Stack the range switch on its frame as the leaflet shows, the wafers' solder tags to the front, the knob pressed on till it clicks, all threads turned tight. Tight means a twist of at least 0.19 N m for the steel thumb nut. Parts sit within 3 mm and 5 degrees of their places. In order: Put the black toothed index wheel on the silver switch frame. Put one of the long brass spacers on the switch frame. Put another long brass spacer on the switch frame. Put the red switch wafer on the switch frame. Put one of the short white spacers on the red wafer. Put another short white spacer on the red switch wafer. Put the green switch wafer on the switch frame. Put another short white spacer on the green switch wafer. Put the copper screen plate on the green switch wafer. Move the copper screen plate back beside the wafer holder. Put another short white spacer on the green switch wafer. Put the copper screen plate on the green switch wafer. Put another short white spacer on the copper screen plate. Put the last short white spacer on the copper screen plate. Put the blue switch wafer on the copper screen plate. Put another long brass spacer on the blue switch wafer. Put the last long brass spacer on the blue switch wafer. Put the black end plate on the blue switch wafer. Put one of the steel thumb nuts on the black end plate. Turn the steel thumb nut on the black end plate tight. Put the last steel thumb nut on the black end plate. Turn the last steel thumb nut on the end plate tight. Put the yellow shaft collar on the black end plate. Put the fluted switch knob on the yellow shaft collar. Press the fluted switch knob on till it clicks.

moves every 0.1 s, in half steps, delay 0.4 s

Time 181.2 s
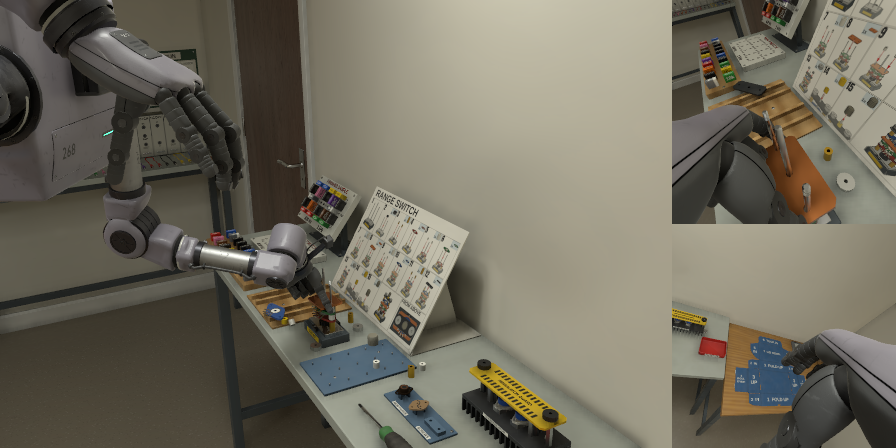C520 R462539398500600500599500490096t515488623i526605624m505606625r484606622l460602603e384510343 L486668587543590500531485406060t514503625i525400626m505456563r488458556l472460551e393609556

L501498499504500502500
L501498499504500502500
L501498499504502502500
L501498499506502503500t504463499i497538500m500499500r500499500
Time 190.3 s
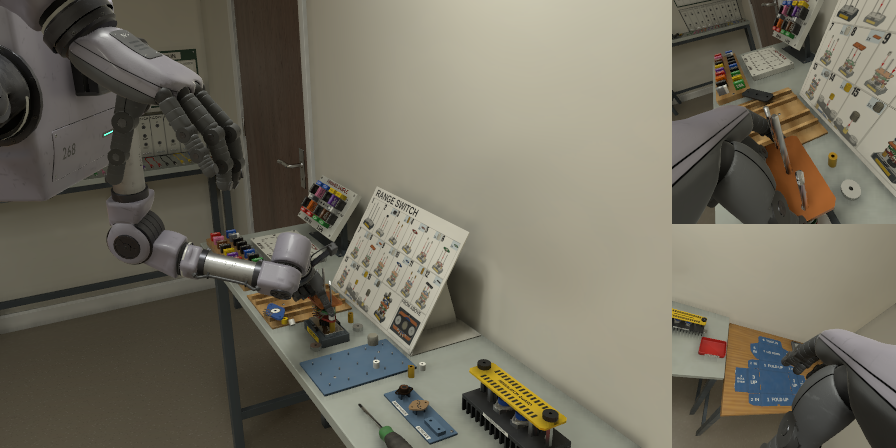C520 R462539398500600500599500490096t515488623i526605624m505606625r484606622l460602603e384510343 L486669587540591510536495407059t515502625i525402625m505455563r488458556l472460551e396610551

L500496500504502502500
L500496500504502502500
L500496500504502502500
L500498500504502502500
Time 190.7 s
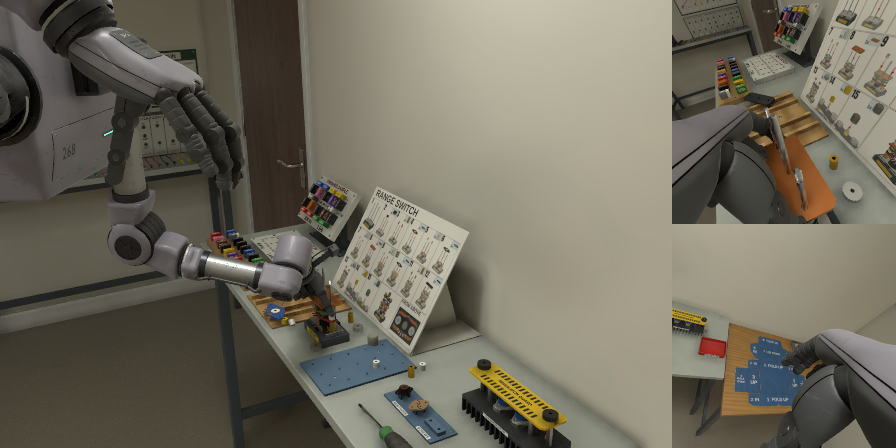C520 R462539398500600500599500490096t515488623i526605624m505606625r484606622l460602603e384510343 L486668587538592513536498407059t515502625i525402625m505455563r488458556l472460551e397610550

L500498500t503468501r500499500l500499500
hold
hold
hold
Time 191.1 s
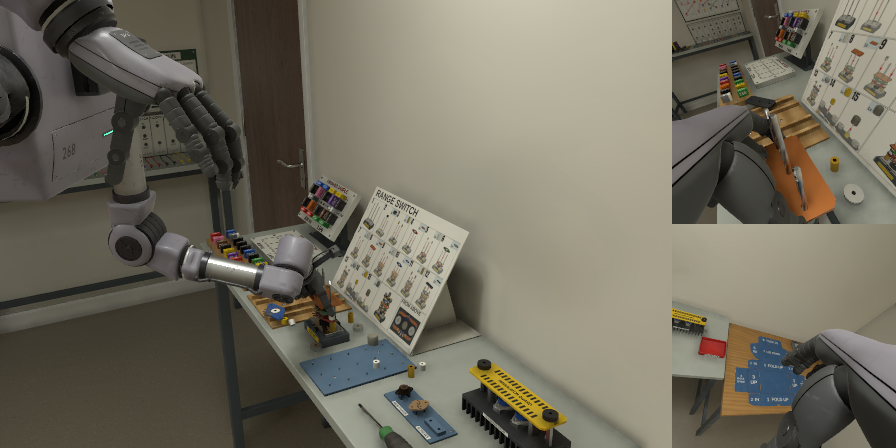C520 R462539398500600500599500490096t515488623i526605624m505606625r484606622l460602603e384510343 L486668587537592516536501407059t515502625i525402625m505455563r488458556l472460551e398610549

L500490500
L500480500
L500476500
L499478501
L499484501
